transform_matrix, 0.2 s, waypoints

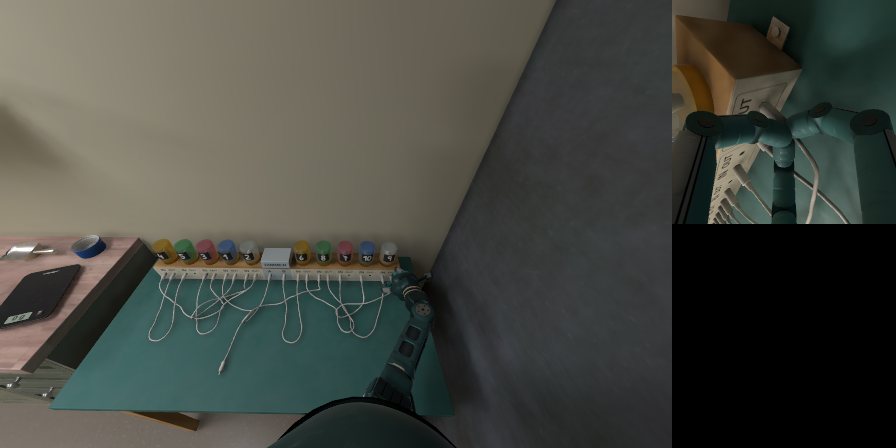R 643 -36 39, 56 34 -76, -78 -10 -62, 0, tips 0 -2 133, 10 6 138, -10 6 138. Base. Head 17 43. Camera 105 23 801, 70 22 -68, 30 -96 0
matrix: 0.285 -0.779 0.558 0.643 -0.935 -0.100 0.339 -0.036 -0.208 -0.619 -0.758 0.039; gripper: 0.000; thumb: 0.000 -0.002 0.133; index: 0.010 0.006 0.138; middle: -0.010 0.006 0.138
base: 0.000 0.000 0.000
head: 0.300 0.748

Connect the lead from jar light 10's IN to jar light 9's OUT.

matrix: 0.287 -0.775 0.564 0.656 -0.935 -0.100 0.339 -0.032 -0.206 -0.625 -0.753 0.041; gripper: 0.021; thumb: 0.000 0.013 0.119; index: -0.019 -0.011 0.106; middle: 0.019 -0.011 0.106
head: 0.298 0.748
